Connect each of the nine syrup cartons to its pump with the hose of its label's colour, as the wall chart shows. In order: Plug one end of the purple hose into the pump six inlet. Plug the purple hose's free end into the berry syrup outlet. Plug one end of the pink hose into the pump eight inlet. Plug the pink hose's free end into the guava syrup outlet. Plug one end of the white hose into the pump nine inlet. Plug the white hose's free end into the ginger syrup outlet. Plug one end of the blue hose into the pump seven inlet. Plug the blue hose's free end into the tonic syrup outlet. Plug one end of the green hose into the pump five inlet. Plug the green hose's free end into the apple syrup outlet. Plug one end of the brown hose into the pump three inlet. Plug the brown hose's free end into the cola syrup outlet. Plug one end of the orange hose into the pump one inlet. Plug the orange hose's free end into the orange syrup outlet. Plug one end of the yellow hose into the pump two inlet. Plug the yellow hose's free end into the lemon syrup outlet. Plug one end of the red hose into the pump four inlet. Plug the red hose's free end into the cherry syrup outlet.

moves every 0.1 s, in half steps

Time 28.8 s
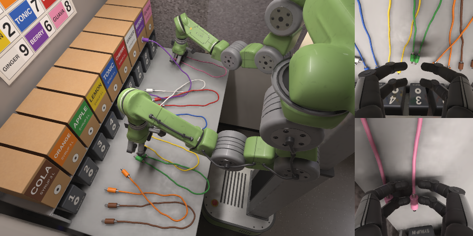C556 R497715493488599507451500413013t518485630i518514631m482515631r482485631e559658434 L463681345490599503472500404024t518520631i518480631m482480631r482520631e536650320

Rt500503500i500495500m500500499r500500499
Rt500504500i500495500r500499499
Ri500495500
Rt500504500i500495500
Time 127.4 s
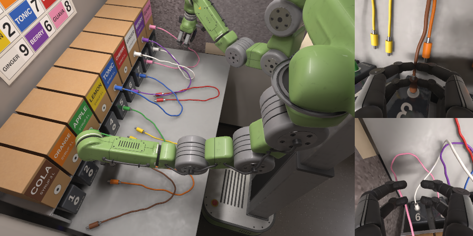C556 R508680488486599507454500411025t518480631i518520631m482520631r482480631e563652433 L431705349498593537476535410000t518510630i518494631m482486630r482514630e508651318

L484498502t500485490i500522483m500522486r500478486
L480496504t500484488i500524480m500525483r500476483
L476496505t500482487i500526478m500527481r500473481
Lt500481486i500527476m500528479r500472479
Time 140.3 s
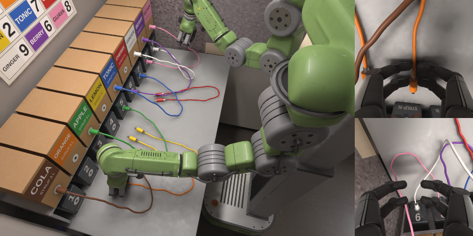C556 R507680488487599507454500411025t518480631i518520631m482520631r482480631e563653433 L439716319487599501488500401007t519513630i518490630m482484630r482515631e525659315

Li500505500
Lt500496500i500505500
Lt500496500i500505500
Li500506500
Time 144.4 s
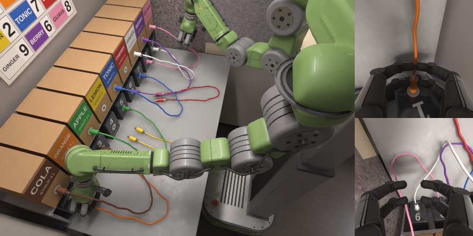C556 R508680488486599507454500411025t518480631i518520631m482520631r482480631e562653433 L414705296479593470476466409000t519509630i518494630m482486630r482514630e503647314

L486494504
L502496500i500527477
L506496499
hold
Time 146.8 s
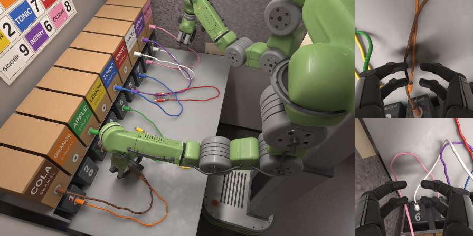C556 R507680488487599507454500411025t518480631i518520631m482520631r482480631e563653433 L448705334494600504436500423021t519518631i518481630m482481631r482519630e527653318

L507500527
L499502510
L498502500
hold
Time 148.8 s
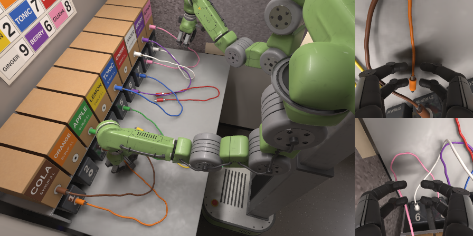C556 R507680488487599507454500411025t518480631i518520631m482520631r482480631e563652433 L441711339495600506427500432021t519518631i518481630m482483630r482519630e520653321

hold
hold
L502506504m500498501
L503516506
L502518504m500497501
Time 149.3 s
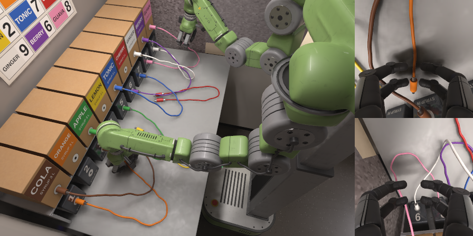C556 R507680488487599507454500411025t518480631i518520631m482520631r482480631e563652433 L441713340495600506427500432021t519518631i518481630m482483630r482519630e520653321

L502516502498500500500
hold
L502502500
hold
Lm500497501
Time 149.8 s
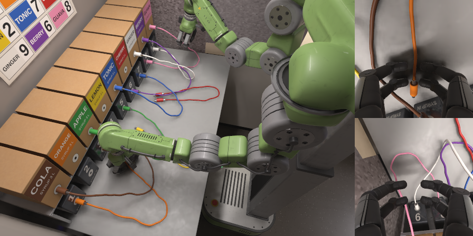C556 R507680488487599507454500411025t518480631i518520631m482520631r482480631e563652433 L441715340495600505427500431021t519518631i518481630m482482631r482519630e520654321

Lt500497500i500502500m500501500r500498500
L502502500t500495500i500505500m500504500r500495500
L502504500m500505500
Lt500496500i500505500m500505500r500495500
Lt500497500i500505500m500505500r500495500
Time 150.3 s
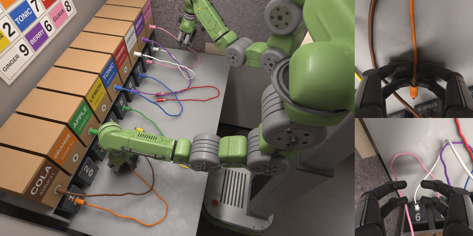C556 R507680488487599507454500411025t518480631i518520631m482520631r482480631e563652433 L441716340495600505427500432012t519513631i518486630m482487630r482514630e520654321

Lt500497500i500505500m500505500r500495500
Lt500497500i500505500m500505500r500495500
Lt500496500i500505500m500501500r500501500
Lt500496500i500505501m500500499r500501500
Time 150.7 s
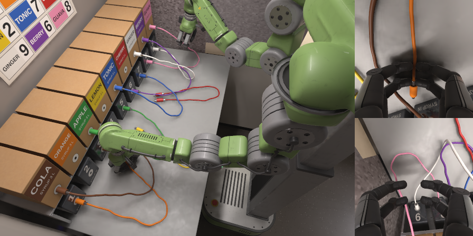C556 R507680488487599507454500411025t518480631i518520631m482520631r482480631e563652433 L441716340495600505427500432004t519510631i518490631m482489631r482511631e520654321

Lt500495499i500505499
Lt500495499i500506499
Lt500496497i500507496m500507497r500493497
Lt500489491i500518487m500518489r500482489
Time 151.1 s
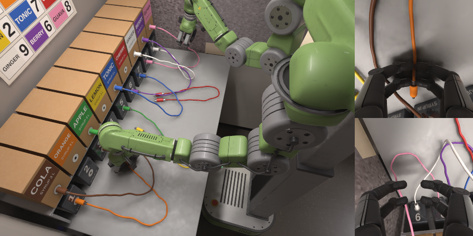C556 R507680488487599507454500411025t518480631i518520631m482520631r482480631e563652433 L441716340495600505427500432001t519509632i518492632m482489630r482512631e520654321

Lt500482485i500527478m500526481r500474480
Lt500480484i500528476m500527479r500473479
L501496496
L504482485
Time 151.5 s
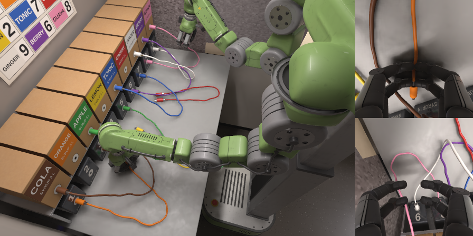C556 R507680488487599507454500411025t518480631i518520631m482520631r482480631e563652433 L441716340495600505427500432000t519508631i518493630m482491629r482509629e520654321

L509472473
L513476456500500500500
L515486444
L514494450
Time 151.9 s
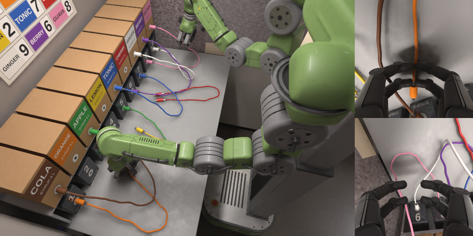C556 R507680488487599507454500411025t518480631i518520631m482520631r482480631e563652433 L443711333495600505427500432000t519508631i518493630m482491629r482509630e523654318

L510498465
L506500481
hold
hold
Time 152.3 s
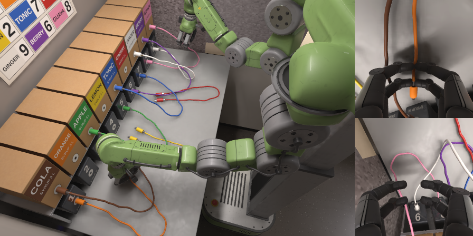C556 R507680488487599507454500411025t518480631i518520631m482520631r482480631e563652433 L444711327495600505427500432000t519508631i518493630m482491629r482509630e524654316

hold
L502464498500498500500
L501428494500494500500
L501406488500482500500
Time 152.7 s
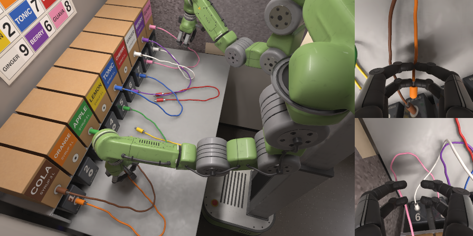C556 R507680488487599507454500411025t518480631i518520631m482520631r482480631e563652433 L444702326495600505429500429000t519508631i518493630m482491629r482509630e524651316

L498396480500470500500
L495392474500458498500
L490396471500450498500
L472402473500446498500
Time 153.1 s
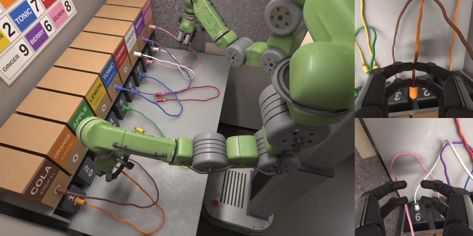C556 R507680488487599507454500411025t518480631i518520631m482520631r482480631e563652433 L442679321493600503456500410000t519508631i518493630m482491629r482509630e520642315

L457416479500452498500
Re498502500 L453448492500470500500e448452500
L456480503500488500500
L472496505
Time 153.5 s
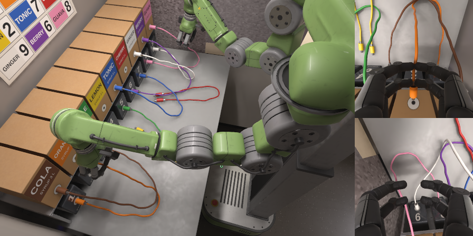C556 R507680488487599507454500411025t518480631i518520631m482520631r482480631e563653433 L433670320494600502473500404000t519508631i518493630m482491629r482509630e510633315

L488498503
L500498500500500502500
hold
hold
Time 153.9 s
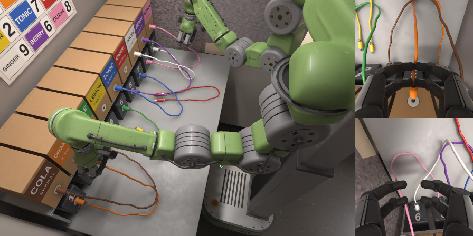C556 R507680488487599507454500411025t518480631i518520631m482520631r482480631e563653433 L431670320493600502474500404000t519508631i518493630m482491629r482509630e509633316

hold
L496500500499500494500
L492500501497500490500
L492498501
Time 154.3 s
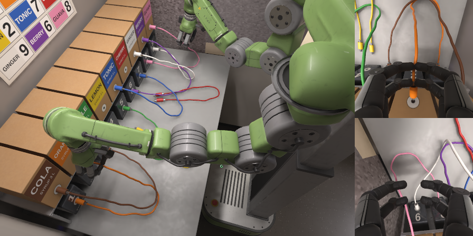C556 R507680488487599507454500411025t518480631i518520631m482520631r482480631e563653433 L430670320497600501474500404000t519508631i518493630m482491629r482509630e506631316

L494498501500500498500
L494498501
L494498501
L492496501
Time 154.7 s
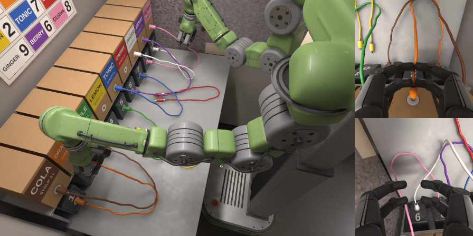C556 R507680488487599507454500411025t518480631i518520631m482520631r482480631e563653433 L428670321498600500474500404000t519508631i518493630m482491629r482509630e504629316

L490498503
L490498503
L488498501
L486498502
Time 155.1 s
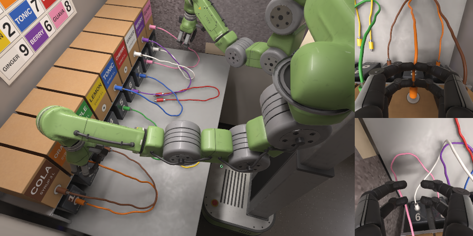C556 R508680488486599507454500411025t518480631i518520631m482520631r482480631e563653433 L426670321498600501474500404000t519508631i518493630m482491629r482509630e501629317

L486498504
L482498504
L480498504
L484498504
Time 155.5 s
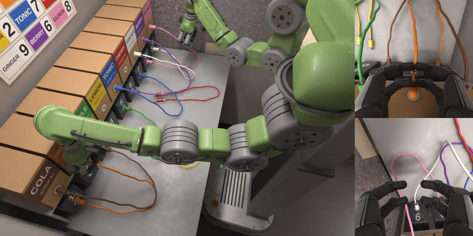C556 R508680488486599507454500411025t518480631i518520631m482520631r482480631e562653433 L424670322498600501474500404000t519508631i518493630m482491629r482509630e499628317

L490498501
L496498500
L504498498
hold
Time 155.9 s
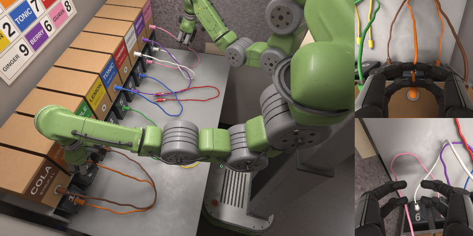C556 R507680488487599507454500411025t518480631i518520631m482520631r482480631e563653433 L425670322497600501474500404000t519508631i518493630m482491629r482509630e500629317

hold
hold
L504498500i500527478m500526480r500475480
Lt500488490i500519485m500519487r500482487
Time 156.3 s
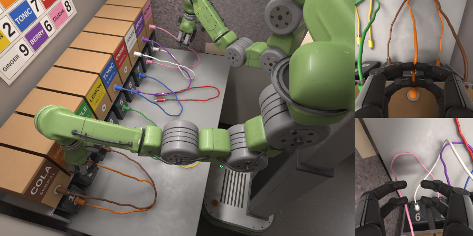C556 R507680488487599507454500411025t518480631i518520631m482520631r482480631e563653433 L425670322498600501474500404000t519508631i518493630m482491629r482509630e500629317

Lt500501497i500502496m500503497r500497497
L506496497t500511500i500489500m500491501r500509501
L521478493500502502500t500512501i500486501m500488502r500512501
L541462489501502506500t500511501i500485501m500487502r500512501
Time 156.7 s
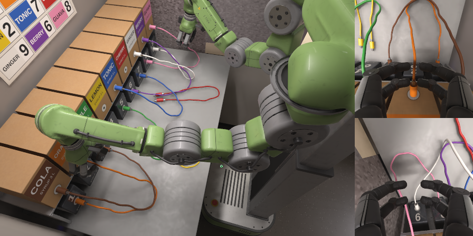C556 R507680488487599507454500411025t518480631i518520631m482520631r482480631e563653433 L426669321497600501473500404014t519516630i518486630m482486630r482515630e502628316

L568466481502502514500t500504501i500493501m500493501r500506501
L592480476502502520500i500498500m500498500
L602492477502504520500t500499500i500501500m500501500r500499500
Re498498502 L597502488502506516500e598558494
